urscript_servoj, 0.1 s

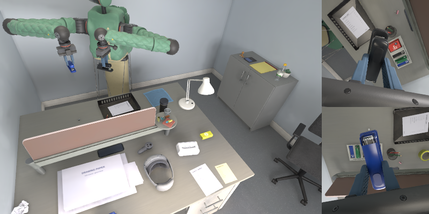R joints 106 33 -86 107 106 -98 33, 702 -41 596, 0 0 -100, -66 75 0, 27. L joints 102 50 -81 118 105 -103 -31, 651 189 592, 0 0 -100, 98 -20 0, 27. Torso joints 795. Base. Camera 1841 676 1345, -74 -4 -68, -12 99 7
servoj([1.8444, 0.5829, -1.5073, 1.8654, 1.8434, -1.7022, 0.5812]) # right
rq_move(193) # right
servoj([1.7815, 0.8694, -1.4077, 2.0530, 1.8362, -1.7899, -0.5486]) # left
rq_move(193) # left
set_torso([0.795])
set_base([0.000, 0.000, 0.0000])

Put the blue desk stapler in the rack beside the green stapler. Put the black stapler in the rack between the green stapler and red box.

servoj([1.8463, 0.5828, -1.5057, 1.8630, 1.8455, -1.7049, 0.5794]) # right
rq_move(214) # right
rq_move(213) # left
